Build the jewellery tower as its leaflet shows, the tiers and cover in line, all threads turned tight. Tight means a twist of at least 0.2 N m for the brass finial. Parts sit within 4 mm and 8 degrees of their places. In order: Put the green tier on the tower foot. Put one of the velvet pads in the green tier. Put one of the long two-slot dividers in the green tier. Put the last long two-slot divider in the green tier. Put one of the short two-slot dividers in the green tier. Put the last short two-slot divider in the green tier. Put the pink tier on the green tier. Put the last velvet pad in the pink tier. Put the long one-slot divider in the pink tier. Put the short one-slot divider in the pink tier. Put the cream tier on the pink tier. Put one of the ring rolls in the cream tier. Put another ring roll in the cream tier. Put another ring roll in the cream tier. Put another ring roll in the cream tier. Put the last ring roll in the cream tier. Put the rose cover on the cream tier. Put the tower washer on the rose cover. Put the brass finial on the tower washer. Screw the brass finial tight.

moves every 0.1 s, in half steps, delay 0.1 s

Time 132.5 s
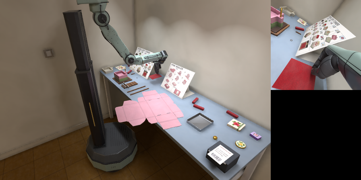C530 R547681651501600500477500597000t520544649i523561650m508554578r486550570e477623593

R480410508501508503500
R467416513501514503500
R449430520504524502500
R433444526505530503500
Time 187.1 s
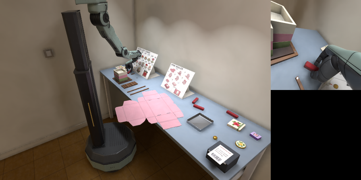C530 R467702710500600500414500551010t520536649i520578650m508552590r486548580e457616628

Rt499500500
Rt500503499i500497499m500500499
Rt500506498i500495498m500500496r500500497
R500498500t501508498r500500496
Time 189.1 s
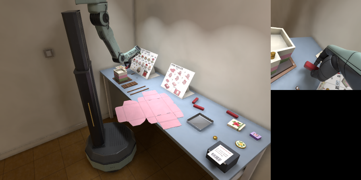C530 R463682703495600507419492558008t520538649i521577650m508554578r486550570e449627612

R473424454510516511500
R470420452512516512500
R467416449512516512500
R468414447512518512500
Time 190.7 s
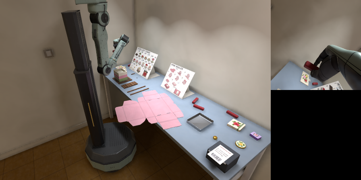C530 R440622669483588544455454577008t520538649i521577650m508554578r486550570e423635570

R500500500
R500508500e498510499
R500522500e498522499
R500534500e498534499
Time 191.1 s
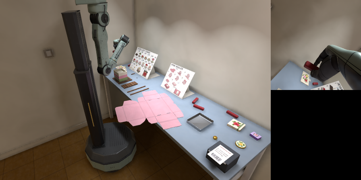C530 R440624669483588544455454577008t520538649i521577650m508554578r486550570e423636570

R500544500e497538496
R500550500e494540493
R500544500e497540496
R500538500e500540500
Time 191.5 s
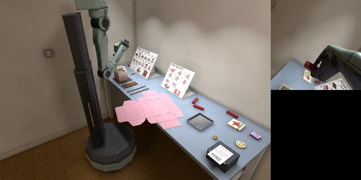C530 R440634669483588543455454577008t520538649i521577650m508554578r486550570e422644569

R500538500e500540500
R500540500e498540499
R500538500e500540500
R500536500e500540500
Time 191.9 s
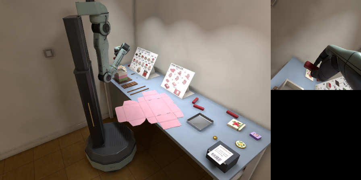C530 R440642669483588544455454577008t520538649i521577650m508554578r486550570e422653569

R500538500e500540500
R500538500e500540500
R500540500e500540500
R500538500e500540500
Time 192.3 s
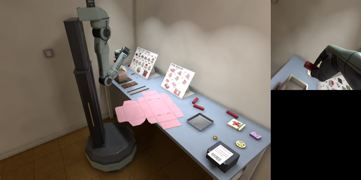C530 R440651669483588544455454577008t520538649i521577650m508554578r486550570e422661569

R500538500e500540500
R500538500e500540500
R500532500e503540504
R500520500e506536507
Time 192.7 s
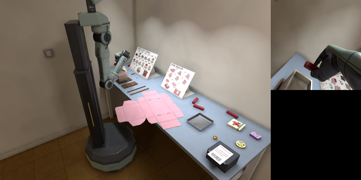C530 R440659669483588544455454577008t520538649i521577650m508554578r486550570e422670569

R500508500e505518504
Re500504500
hold
hold
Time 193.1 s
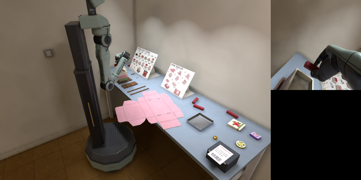C530 R440661669483588544455454577008t520538649i521577650m508554578r486550570e423675570

hold
R502512501
R500524500
R500534500
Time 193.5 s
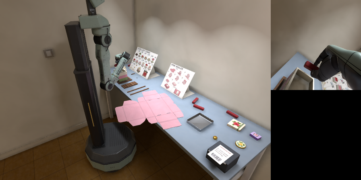C530 R440663669483588543455454577008t520538649i521577650m508554578r486550570e423675570

R501540498
R501534498
R500522500
R500512500
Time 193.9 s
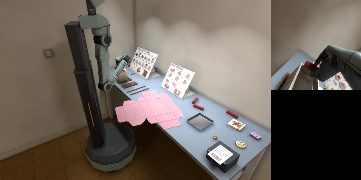C530 R440670669483588544455454576008t520538649i521577650m508554578r486550570e419674566

hold
R500500500
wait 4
R500506500502500501500
R501512498502498501500
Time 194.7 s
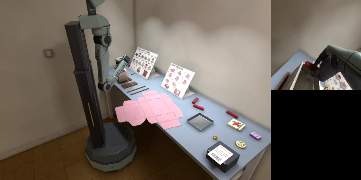C530 R440671669483588543455454577008t520538649i521577650m508554578r486550570e419674565

R499516497
R499516497
R500516500497500505500
R502514501494500508500
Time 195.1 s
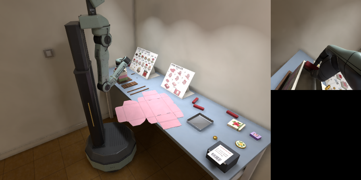C530 R440675669482588544455453576008t520538649i521577650m508554578r486550570e417674564

R502508501495500506500
hold
hold
hold
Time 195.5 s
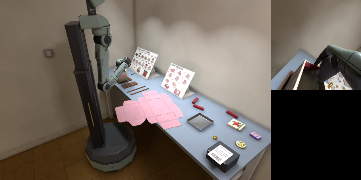C530 R439676669478588542457453577007t519539649i521577650m508554578r486550570e418674565

hold
R502492501
R500484500
R500480500
R500480500
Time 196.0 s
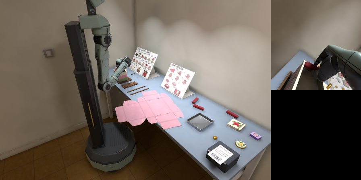C530 R440674669478588542457453577008t520538649i521577650m508554578r486550570e419674565

R500480500
R500484500
R500490500
hold
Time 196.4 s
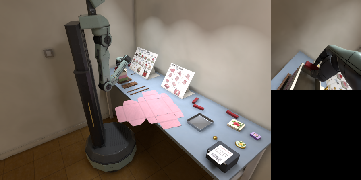C530 R440670669479588541457453577008t520538649i521577650m508554578r486550570e420674567

hold
hold
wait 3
R500506500502502496500
R500512500501504494500
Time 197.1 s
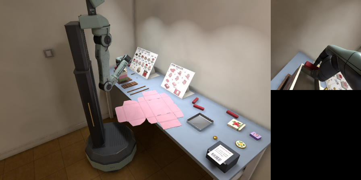C530 R440670669480588542457453577008t520538649i521577650m508554578r486550570e420674566

R500514500501502494500
R500514500
R498514499
R498514499
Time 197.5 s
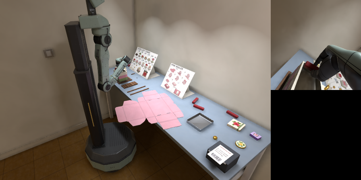C530 R440673669482589542456454577008t520538649i521577650m508553578r486550570e419674565

R500514500497500505500
R502514501496500509500
R504508502495500506500
R502502501
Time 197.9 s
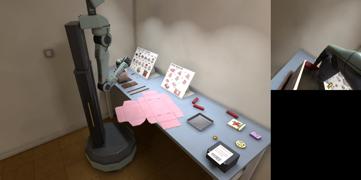C530 R440676669478589540458455579008t520538649i521577650m508554578r486550570e418674565

hold
hold
hold
hold
R502504501497500505500
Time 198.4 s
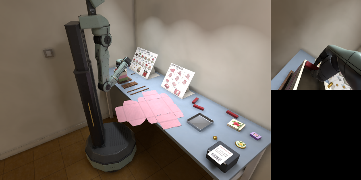C530 R440676669478589540458455579008t520538649i521577650m508554578r486550570e419674565

R504508502496500509500t501504499i500494499r500501500
R502506501497500507500t500501500i500498500
Rt500499500i500501500r500499500
Rr500499500
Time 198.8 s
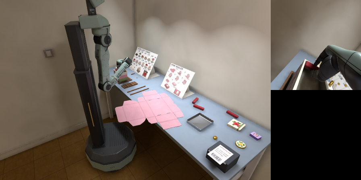C530 R440677669474589538460455580008t520538649i521577651m508553578r486550569e419674566

R500500500t500499500i500501500
Ri500501500
Rt500497500i500503500
Rt500494500i499505500m500500502r500500503
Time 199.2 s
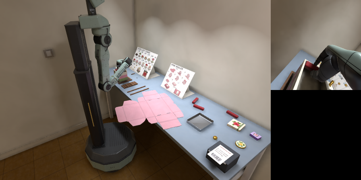C530 R440677669474589538460455580010t520536649i521578651m508553578r486549570e419674566

Ri499504500m500501505r500499506
Ri500501500m500500507r500499507
Ri500499499m499501505r500499506
Rm499498505r500500504
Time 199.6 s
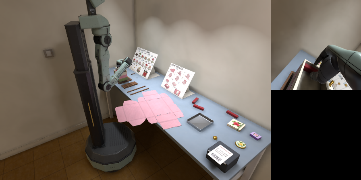C530 R440677669474589538460455580018t520531649i520583651m508554584r486548576e419674566

Rm500499505
Rm500499504
Rr500500501
Rm500500501
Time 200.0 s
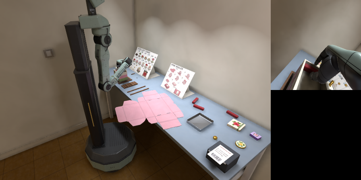C530 R440677669474589538460455580017t520531649i520582650m508552589r486548580e419674566

hold
R500498500
R501482498
R506466496500502500500
R529460481497512501500
R551464462495524502500
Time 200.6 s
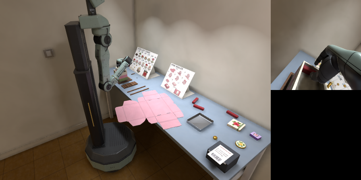C530 R440673669474589538461455580017t520531649i520582650m508552589r486548580e420674567

R569480449495532502500
R578494442494536504500
R582500439494536504500
R582502439492538503500
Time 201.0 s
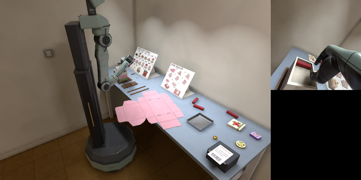C530 R455668658481590540481457588017t520531649i520582650m508552589r486548580e416674567

R582502439492538503500
R583502437492538503500
R585500438492538503500
R584500440490538502500
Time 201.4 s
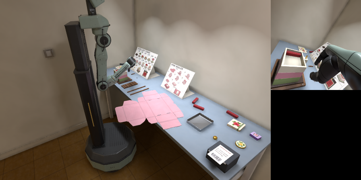C530 R473669645489591540508460591017t520531649i520582650m508552589r486548580e412674571

R584500440490538502500
R584500440492538503500
R584502440492538503500
R584500440492538503500
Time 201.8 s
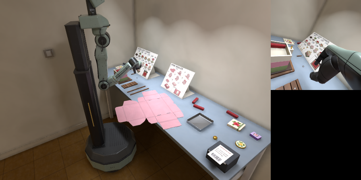C530 R492668631498593537535466587017t520531649i520582650m508552589r486548580e417674575

R585500438494538504500
R586500439494538504500
R586500439494538504500
R584500440494540504500
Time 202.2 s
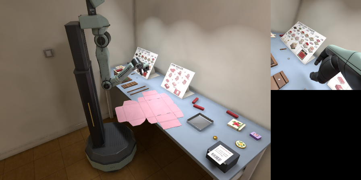C530 R513668616505594533562471573017t520531649i520582650m508552589r486548580e428675576

R584500440494540504500
R585502438496538505500
R586500439497538505500
R586500439497538505500
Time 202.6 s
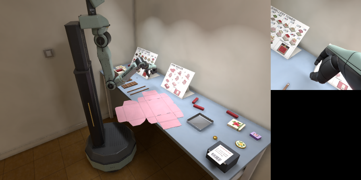C530 R529669604509595529579476556017t520531649i520582650m508552589r486548580e436675575

R586500439496538505500
R584500440497540505500
R584500440498540504500
R586500439498538504500
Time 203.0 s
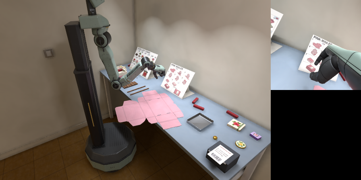C530 R550669589512596525594482527017t520531649i520582650m508552589r486548580e451672572

R586500439499538506500
R586500439500538504500
R586500439500540504500
R585500438500540504500
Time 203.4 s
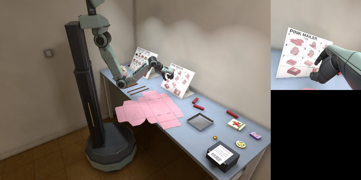C530 R569669576513597522599486500017t520531649i520582650m508552589r486548580e465668570

R586500439500538504500
R586500439502538505500
R586500439502540505500
R585500438500540504500
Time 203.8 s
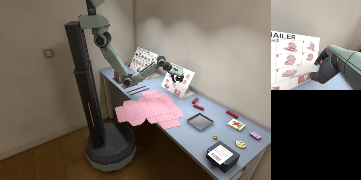C530 R586669564514597520596491475017t520531649i520582650m508552589r486548580e476663568

R584502440500538504500
R583508442500536504500
R579522447498534504500
R570536451498532504500
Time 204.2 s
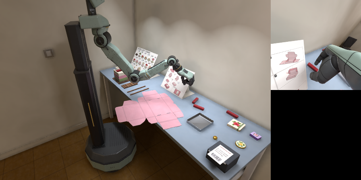C530 R606670549514597518584498446017t520531649i520582650m508552589r486548580e494650564

R558554461499528502500
R546570469499522502500
R530580479499514502500
R517578488498508499500
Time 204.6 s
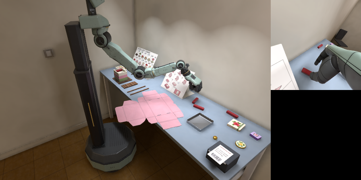C530 R617681541514598516574501432017t520531649i520582650m508552589r486548580e501643563

R507566494
R503546499499502497500
R500524500
hold
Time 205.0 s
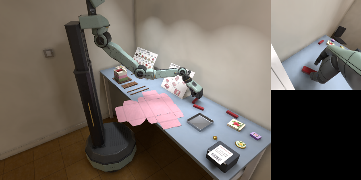C530 R620695539514598515571501429017t520531649i520582650m508552589r486548580e502642563

hold
hold
hold
R501514503
R500528504
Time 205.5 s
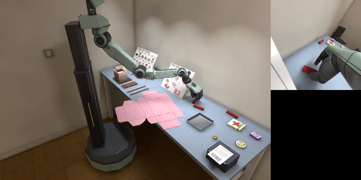C530 R619696539515598515571500429017t520531649i520582650m508552589r486548580e502642563

R499532502
R500526500
R500516500
hold
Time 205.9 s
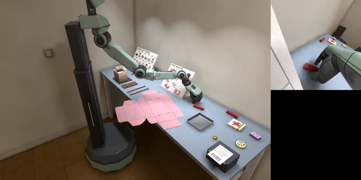C530 R620702540515598515571500429017t520531649i520582650m508552589r486548580e502642563

hold
Rt500503499
Rt500506499i500496500
Rt500506500
Ri500496500
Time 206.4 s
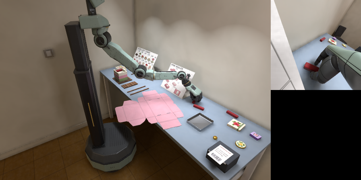C530 R620703540515598515571500429014t520533648i520581650m508552589r486548580e502642564

Rt500503500i501496500
Rt500504500i501496500
Rt500502500i500501500
Rt500503499i500497499m500500499r500500499
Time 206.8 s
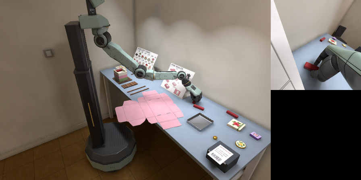C530 R620703540515598515571500429008t520537649i521577650m508552589r486548580e502642563

R500498500t500506498i500494498m500500496r500500496
R500488500t500505498
R500478500t500506499i501494499m500500496r500500496
R500472500m500500496r500500497
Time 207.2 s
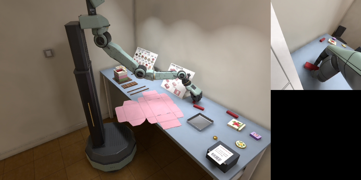C530 R620701540515598515571500429007t520538648i521577650m508552586r486548576e502642563

R500472500m500500496r500500497
R500482500m500500496r500501497
hold
Rm500500497r500501497
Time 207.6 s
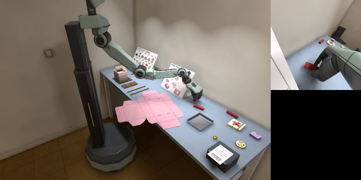C530 R620696540515598515571500429007t520538649i521577650m508553580r486549572e502642564

hold
hold
R499480502500498500500m500501499r500501499
R497456501
R495432502500498500500
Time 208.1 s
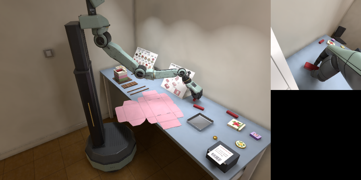C530 R620693540515598515571500430008t520538649i521577650m508553578r486550569e501643563

R488416507500496500500
R479410517500490500500
R469412523499484497500
R454418531499478497500
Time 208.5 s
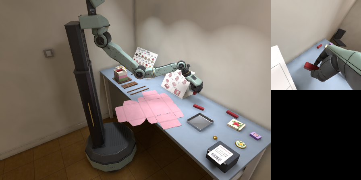C530 R617678542515598515574499432008t520538649i521577650m508553578r486551569e500644564

R440430542499472497500
R429448551499468497500
R421464555499464497500
R417478558502460496500
